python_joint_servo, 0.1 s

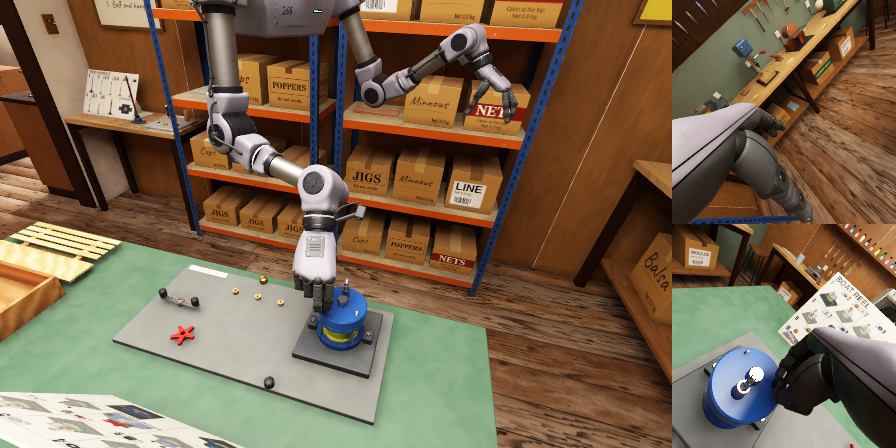R joints -1 7 84 -29 -65 67, 446 -409 130, 2 -3 -100, 53 -85 4, 11, tips 14 32 124, 22 59 125, 5 59 124, -11 40 60, -27 38 54. L joints 16 13 113 12 -92 5, 531 326 354, 0 0 -100, -100 0 0, 96, tips 15 12 123, 26 -105 124, 5 -106 125, -16 -106 122, -40 -102 103. Torso joints 668. Base. Camera 708 -795 612, -45 71 -55, 83 55 4
right.servo_j([-0.012, 0.123, 1.474, -0.501, -1.131, 1.176])
right.gripper.move(0.011)
right.move_thumb(0.014, 0.032, 0.124)
right.move_index(0.022, 0.059, 0.125)
right.move_middle(0.005, 0.059, 0.124)
right.move_ring(-0.011, 0.040, 0.060)
right.move_little(-0.027, 0.038, 0.054)
left.servo_j([0.282, 0.222, 1.973, 0.207, -1.599, 0.087])
left.gripper.move(0.096)
left.move_thumb(0.015, 0.012, 0.123)
left.move_index(0.026, -0.105, 0.124)
left.move_middle(0.005, -0.106, 0.125)
left.move_ring(-0.016, -0.106, 0.122)
left.move_little(-0.040, -0.102, 0.103)
torso.move(0.668)
base.move(0.000, 0.000, 0.000)

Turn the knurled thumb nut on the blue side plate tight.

right.servo_j([0.131, 0.061, 1.298, -0.642, -1.396, 1.579])
right.gripper.move(0.000)
right.move_thumb(0.016, 0.047, 0.120)
right.move_index(0.021, 0.051, 0.122)
right.move_middle(0.005, 0.054, 0.122)
right.move_ring(-0.011, 0.041, 0.057)
right.move_little(-0.027, 0.039, 0.052)
left.servo_j([0.282, 0.221, 1.973, 0.207, -1.600, 0.087])
